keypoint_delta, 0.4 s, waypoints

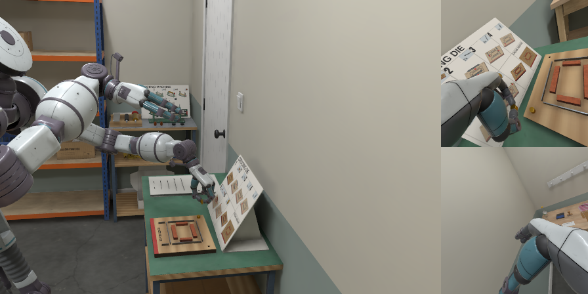R -147 294 1325, 84 43 32, 37 -2 -93, 119, tips 21 -14 152, 30 130 154, 6 130 155. L -51 828 1807, 1 100 0, -86 1 51, 2, tips 24 -41 133, 27 -72 135, 9 -56 79. Base. Camera 1729, 1 30 95, 100 -3 0

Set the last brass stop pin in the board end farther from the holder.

R500500500500499500500499500t500500500 L521503352507501500495501499t501495497i501506498m500500500 B500500500
